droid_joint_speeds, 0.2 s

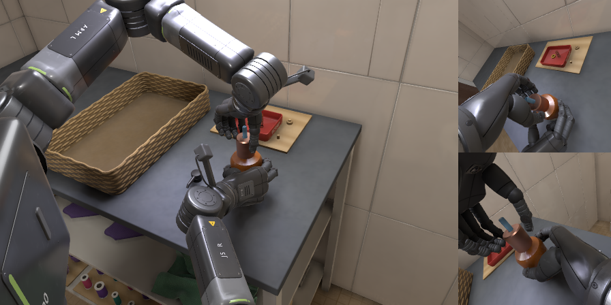R joints 57 -9 -90 84 -11 -55 147, 421 318 893, 14 90 -42, 99 -16 0, 64, tips 16 8 124, 24 87 125, 6 87 125, -10 43 56, -22 42 51. L joints 119 46 -121 109 88 -107 155, 425 320 970, 0 0 -100, 15 -99 0, 46, tips 15 -17 124, 22 -77 126, 4 -78 126, -13 -78 122, -28 -79 109. Torso joints 273. Base. Camera 261 -326 1472, 15 77 -63, 97 -24 -7

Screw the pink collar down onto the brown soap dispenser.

[0.00, 0.00, 0.00, 0.00, 0.00, 0.00, 0.00, 0.49, 0.000, 0.000, 0.000, 0.000, 0.000, 0.000, 0.000, 0.000, 0.000, 0.000, 0.000, 0.000, 0.000, 0.000, 0.000, 0.04, -0.05, -0.07, -0.07, 0.12, 0.01, 0.12, 0.52, 0.000, 0.000, 0.000, 0.000, 0.000, 0.000, 0.000, 0.000, 0.000, 0.000, 0.000, 0.000, 0.000, 0.000, 0.000, -0.001, 0.000, 0.000, 0.00]
